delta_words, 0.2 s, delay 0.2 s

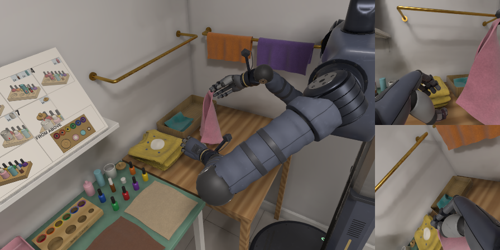R 65 528 997, -92 36 -16, -4 30 95, 0, tips 12 47 123, 21 45 124, 4 53 128, -12 47 122, -28 49 109. L -22 725 875, -1 64 77, 81 46 -37, 42, tips 15 -18 125, 21 -75 126, 4 -75 126, -13 -75 122, -28 -78 109. Base. Camera 858, -5 58 82, 100 8 0

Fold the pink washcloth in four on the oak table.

R right 0 tipaway 0t509537476i497480488m502482491r500501500 L right 9 down 6 away 25 cw 7 tipright 4 open 1t500500500i500500500l500500500 B500500500
